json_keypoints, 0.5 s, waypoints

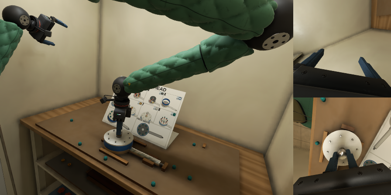R 405 -426 95, 0 0 -100, 100 -2 0, 27. L 665 -44 473, 93 -31 -22, 0 58 -82, 110. Base. Camera -244 -488 486, 95 -6 -32, -2 -99 12
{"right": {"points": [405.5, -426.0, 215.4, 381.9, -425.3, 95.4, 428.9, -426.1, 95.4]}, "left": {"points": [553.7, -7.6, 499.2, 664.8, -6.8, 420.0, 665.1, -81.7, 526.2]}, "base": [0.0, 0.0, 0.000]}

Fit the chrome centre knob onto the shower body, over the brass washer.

{"right": {"points": [406.1, -426.8, 214.8, 398.2, -408.7, 94.9, 413.9, -444.0, 94.7]}, "left": {"points": [553.5, -7.6, 499.3, 664.7, -6.8, 420.1, 664.9, -81.7, 526.3]}}
